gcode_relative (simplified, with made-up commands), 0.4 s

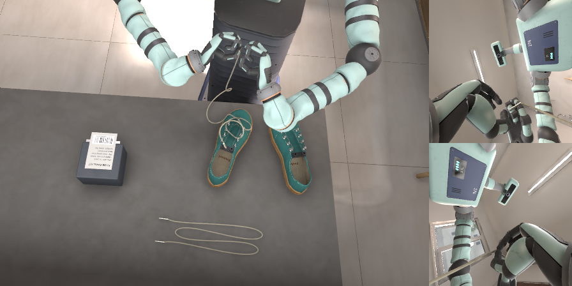R 413 0 268, -24 96 -13, -49 0 87, 0, tips 15 32 91, 17 42 91, 6 37 56. L 438 3 283, -39 -91 -13, 49 -8 -87, 7, tips 15 -26 90, 15 -54 92, 5 -36 62. Base. Camera 1020 49 1014, -39 -5 -92, -28 96 6

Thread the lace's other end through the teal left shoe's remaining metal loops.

T1 G91 G1 X0.0 Y0.0 Z0.0 A0.0 B0.0 C0.0 S0.2
T2 G91 G1 X-0.6 Y-0.8 Z0.0 A-0.1 B-0.2 C-0.2 S7.0
